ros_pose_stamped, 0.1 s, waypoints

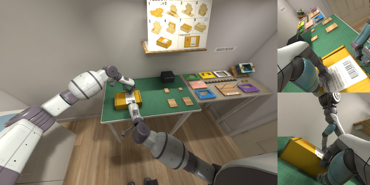R 556 -19 55, 62 2 -79, 79 2 62, 17, tips 21 39 153, 30 76 155, 6 77 154. L 697 -15 90, 0 -1 -100, -6 100 -1, 0, tips 17 -55 148, 32 -60 153, 3 -63 153. Base. Head -9 49. Camera 165 -12 686, 65 -10 -75, -15 -99 0
right_pose: {position: {x: 0.5557, y: -0.0188, z: 0.0554}, orientation: {x: 0.658, y: 0.678, z: 0.236, w: 0.226}}
right_gripper: {position: 0.0169}
right_thumb: {thumb_x: 0.0215, thumb_y: 0.0391, thumb_z: 0.1534}
right_index: {index_x: 0.0299, index_y: 0.0763, index_z: 0.1550}
right_middle: {middle_x: 0.0058, middle_y: 0.0766, middle_z: 0.1545}
left_pose: {position: {x: 0.6971, y: -0.0149, z: 0.0897}, orientation: {x: -0.031, y: 1.000, z: -0.004, w: 0.001}}
left_gripper: {position: 0.0000}
left_thumb: {thumb_x: 0.0168, thumb_y: -0.0546, thumb_z: 0.1482}
left_index: {index_x: 0.0318, index_y: -0.0603, index_z: 0.1534}
left_middle: {middle_x: 0.0030, middle_y: -0.0628, middle_z: 0.1533}
base: {forward: 0.0000, left: 0.0000, turn_left: 0.000}
head: {pan: -0.150, tilt: 0.851}

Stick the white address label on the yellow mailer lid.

right_pose: {position: {x: 0.5458, y: -0.0173, z: 0.0554}, orientation: {x: 0.659, y: 0.678, z: 0.236, w: 0.226}}
right_gripper: {position: 0.0239}
right_thumb: {thumb_x: 0.0215, thumb_y: 0.0366, thumb_z: 0.1534}
right_index: {index_x: 0.0299, index_y: 0.0793, index_z: 0.1550}
right_middle: {middle_x: 0.0058, middle_y: 0.0796, middle_z: 0.1545}
left_pose: {position: {x: 0.6971, y: -0.0149, z: 0.0997}, orientation: {x: -0.033, y: 0.999, z: -0.001, w: 0.000}}
left_thumb: {thumb_x: 0.0178, thumb_y: -0.0667, thumb_z: 0.1426}
left_index: {index_x: 0.0308, index_y: -0.0526, index_z: 0.1498}
left_middle: {middle_x: 0.0021, middle_y: -0.0621, middle_z: 0.1536}
base: {forward: 0.0000, left: 0.0001, turn_left: 0.000}
head: {pan: -0.162, tilt: 0.850}
